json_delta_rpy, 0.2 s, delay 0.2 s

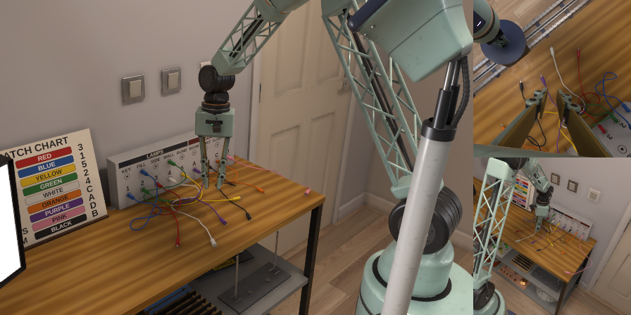R 675 109 139, -7 9 -99, 74 67 1, 25. Camera -284 1011 849, 62 -66 -43, -71 -70 4

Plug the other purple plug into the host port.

{"arm": {"position": {"x": -20.3, "y": 0.5, "z": -6.9}, "rotation": {"roll": 0.3, "pitch": 0.1, "yaw": 8.4}}}
